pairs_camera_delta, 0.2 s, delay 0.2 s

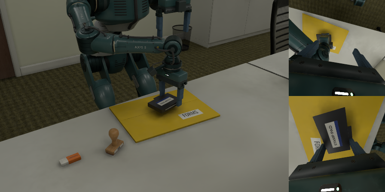R 98 10 1089, 0 87 49, -69 -35 63, 75. L 105 -237 1053, 0 87 49, 84 -27 48, 110. Camera 584, 0 -87 -49

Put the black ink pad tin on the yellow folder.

R: position x=+2 y=-1 z=+0 rotation rx=+0.0 ry=-0.4 rz=-0.2 grip=-10 | L: position x=+0 y=+0 z=+0
